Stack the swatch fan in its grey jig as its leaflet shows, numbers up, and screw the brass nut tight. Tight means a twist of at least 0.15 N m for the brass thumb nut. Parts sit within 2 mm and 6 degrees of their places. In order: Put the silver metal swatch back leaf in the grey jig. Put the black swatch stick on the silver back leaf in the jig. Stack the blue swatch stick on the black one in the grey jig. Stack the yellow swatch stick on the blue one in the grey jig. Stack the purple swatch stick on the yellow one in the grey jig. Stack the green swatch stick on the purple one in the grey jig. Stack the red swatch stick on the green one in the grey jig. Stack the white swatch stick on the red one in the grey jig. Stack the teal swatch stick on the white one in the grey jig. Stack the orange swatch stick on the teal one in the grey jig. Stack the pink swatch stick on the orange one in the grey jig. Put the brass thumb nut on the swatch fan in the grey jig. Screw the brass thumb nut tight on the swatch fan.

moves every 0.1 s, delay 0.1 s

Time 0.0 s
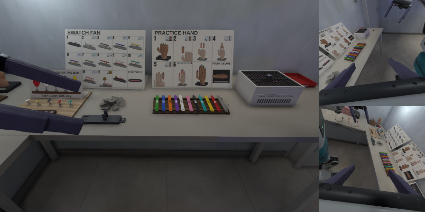C534 R577531302436564543532471590128e633529212 L463540311577554534540501408128e377561253 E490534

hold
R500498500 L500498500
R500493500e500493500 L500493500e500493500
R500487500e500486499 L500487500e500486499
R500481500e500480499 L500480500e500480499
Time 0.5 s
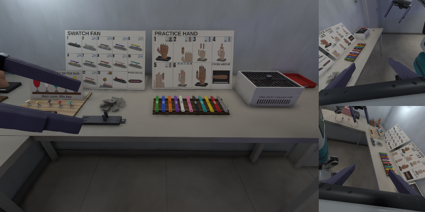C534 R577530302436564543532471590128e633530212 L463540311577554534540501408128e377561253 E490534

R500476500e500477501 L500476500e500477501
R500473500e501477503 L500473500e501475503
R500475500e501478503 L500475500e501476502
R500478500e500478500 L500478500e500478500
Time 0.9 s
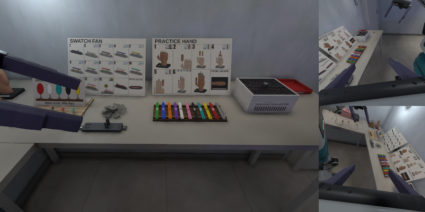C534 R577529302436564543532471590128e633530212 L463538311577554534540501408128e377561254 E490534

R500479500e500479499 L500480500e500480499
R500478500e500478500 L500479500e500478500
R500478500e500478500 L500477500e500477501
R500479500e500479500 L500479500e500479500
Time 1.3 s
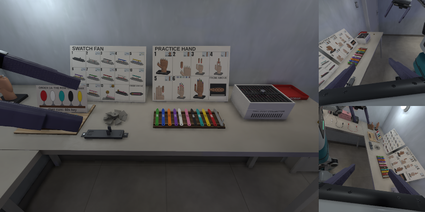C534 R577529302436564543532471590128e633530213 L463538311577554534540501408128e377561254 E490534

R500480500e500479499 L500480500e500480499
R500479500e500478499 L500479500e500479499
R500479500e500478499 L500479500e500478499
R500482500e499479497 L500482500e499480498
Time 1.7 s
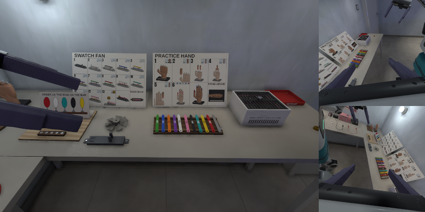C534 R577529302436564543532471590128e633530213 L463539311577554534540501408128e377561254 E490534

R500488500e499484497 L500488500e499486497
Re500494498
hold
hold
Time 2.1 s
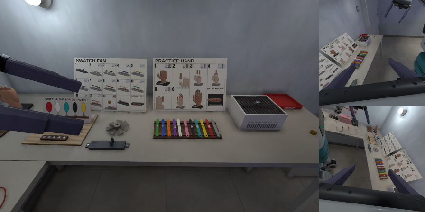C534 R577531302436564543532471590128e633529212 L463540311577554534540502408128e377561253 E490534

hold
R500499500 L500499500
L500499500500500500460
L500499500499501497460
L501499499498502494460
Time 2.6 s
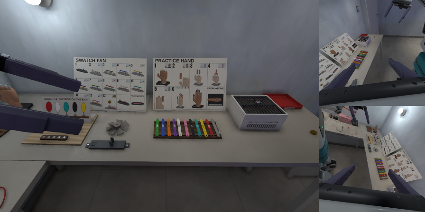C534 R577531302436564543532471590128e633529212 L463540311577554534540501408126e377561253 E490534

L503499498496503490460
L504498497495503486460
L504496495492504480460
L503495495488505476463
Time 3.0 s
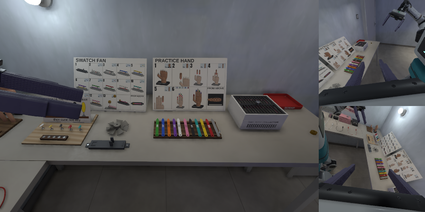C534 R577531302436564543532471590128e633529212 L465539310587541527535488407045e378566251 E490534

L502495496485505473500
L501494496482505471500
L498493497479505471500
L496493498478504472500
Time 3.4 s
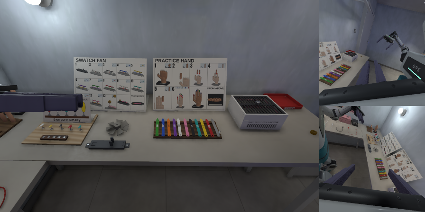C534 R577531302436564543532471590128e633529212 L465537308599507514516455412018e382580245 E490534

L495494500477503473500
L494495502475503474500
L492496505474502475500
L491497506473501476500
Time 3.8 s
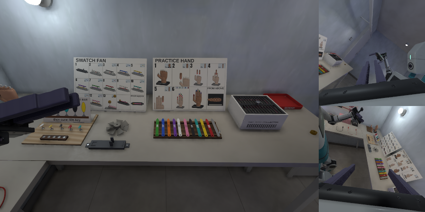C534 R577531302436564543532471590128e633529212 L462534308595472514487425435018e388592237 E490534

L490500508473501477500
L489501510472501478500
L488503511471500479500
L488506512471498479500
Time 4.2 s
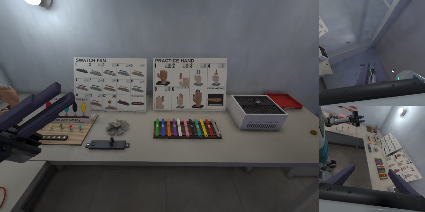C534 R577531302436564543532471590128e633529212 L458534312582451530458414471018e392600227 E490534

L488509513471497480500
L488511514470497481500
L487513514469497482500
L487517515469496482500
